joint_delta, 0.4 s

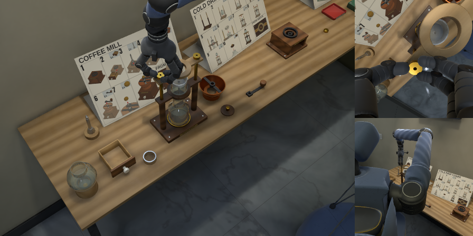R joints 108 11 -117 62 -77 26 -40, 973 -68 1096, 0 1 -100, -100 1 0, 12, tips 0 -19 158, 15 16 160, -15 15 160. Torso joints 755. Base. Camera 707 772 2059, 14 -58 -81, -97 -24 0

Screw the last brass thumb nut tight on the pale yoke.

R471510570483446446953488t500506497i500495498m500495497 T498 B500500500
